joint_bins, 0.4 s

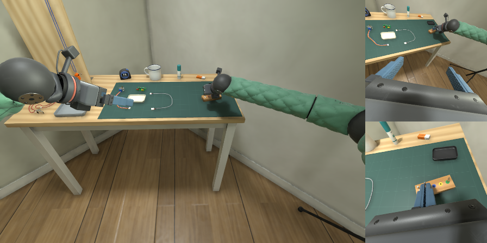R joints 73 40 -83 91 -142 54 -123, 999 -177 52, 74 10 -66, 14 -99 0, 2. L joints 57 67 -44 144 63 -64 -137, 599 186 287, 63 -50 -59, -57 -82 8, 110. Torso joints 591. Camera 147 -1 577, 76 -2 -65, -3 -100 0

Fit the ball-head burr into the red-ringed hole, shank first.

126 127 128 127 126 126 129 0 128 128 128 128 128 128 128 255 128
